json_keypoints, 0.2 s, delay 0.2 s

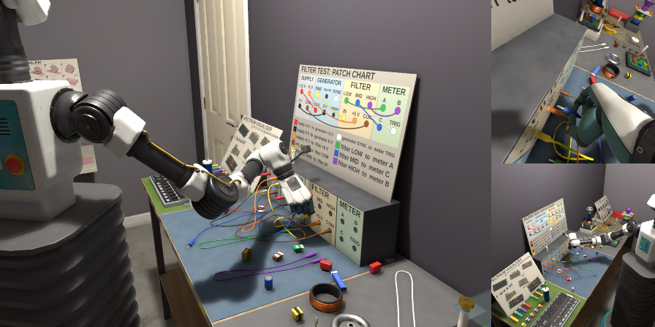R 364 -641 96, 31 -17 -94, -82 -55 -17, 1, tips 18 35 106, 19 56 108, 7 46 62, -10 44 55, -22 42 50. Base. Camera -745 -665 637, 93 18 -32, 18 -98 -3
{"arm": {"points": [326.7, -621.0, 208.6, 372.0, -635.2, 97.9, 355.2, -646.5, 94.4], "thumb": [18.4, 35.0, 105.7], "index": [18.6, 55.6, 107.8], "middle": [6.5, 45.5, 61.8], "ring": [-10.1, 43.6, 55.4], "little": [-21.8, 41.9, 50.5]}, "base": [0.0, 0.0, 0.000]}

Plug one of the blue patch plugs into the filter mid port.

{"arm": {"points": [330.3, -626.1, 207.5, 375.5, -640.6, 96.8, 359.0, -651.6, 93.4], "thumb": [19.5, 43.3, 101.6], "index": [20.6, 47.6, 102.8], "middle": [6.5, 45.5, 62.6], "ring": [-10.2, 44.1, 54.9], "little": [-22.1, 41.5, 51.0]}}
